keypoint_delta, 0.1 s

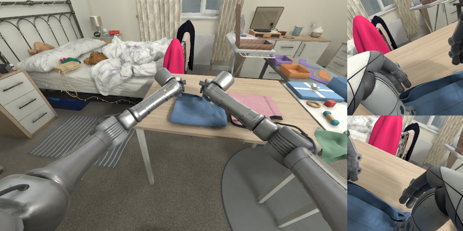R 177 444 719, -22 94 26, 16 -23 96, 35, tips 14 25 134, 24 76 135, 7 76 135, -11 76 131. L 48 445 739, 29 94 18, -16 23 -96, 34, tips 14 -26 134, 25 -76 135, 7 -76 135, -11 -76 131. Base. Camera 1253, 0 65 76, 100 0 0

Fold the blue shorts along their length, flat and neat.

R511477492503497518501493507t500499500i500499500m500500501r500500500 L487476496502501511502492518t500500500i500500500m500500500r500500500
